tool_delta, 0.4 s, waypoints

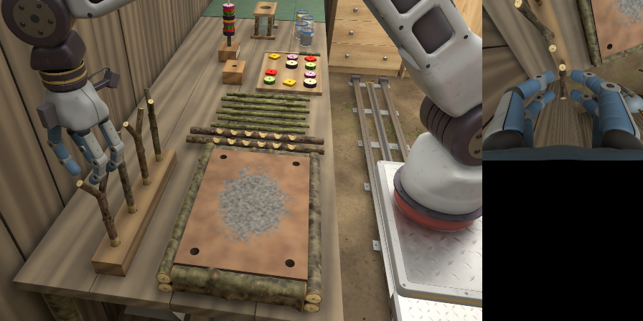R -243 399 493, 0 100 0, 88 0 -48, 25, tips 18 -20 147, 18 21 147, -18 21 147, -18 -21 146. Camera 1435, 0 62 79, 100 0 0

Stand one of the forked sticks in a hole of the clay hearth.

R499501528500500500484t500508500i500490500m500490500r500507500
